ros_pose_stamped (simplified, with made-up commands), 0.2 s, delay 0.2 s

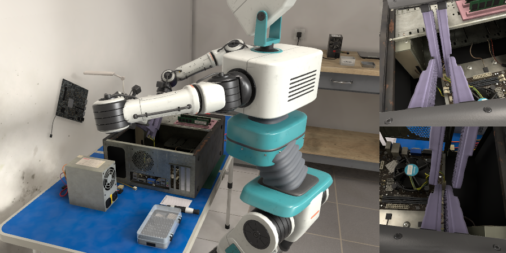R 491 129 139, -20 61 -77, 95 32 0, 5. L 486 142 176, 24 -73 -64, -95 -31 0, 21. Base. Camera -555 1032 739, 63 -68 -38, -73 -68 1
right_pose: {position: {x: 0.4907, y: 0.1286, z: 0.1386}, orientation: {x: -0.550, y: -0.763, z: -0.199, w: 0.276}}
right_gripper: {position: 0.0051}
left_pose: {position: {x: 0.4857, y: 0.1420, z: 0.1759}, orientation: {x: 0.735, y: -0.531, z: 0.342, w: 0.248}}
left_gripper: {position: 0.0205}
base: {forward: 0.0000, left: 0.0000, turn_left: 0.000}

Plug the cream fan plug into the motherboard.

right_pose: {position: {x: 0.4907, y: 0.1289, z: 0.1389}, orientation: {x: -0.550, y: -0.763, z: -0.199, w: 0.276}}
right_gripper: {position: 0.0046}
left_pose: {position: {x: 0.4860, y: 0.1426, z: 0.1720}, orientation: {x: 0.735, y: -0.531, z: 0.341, w: 0.247}}
base: {forward: -0.0001, left: 0.0000, turn_left: 0.000}
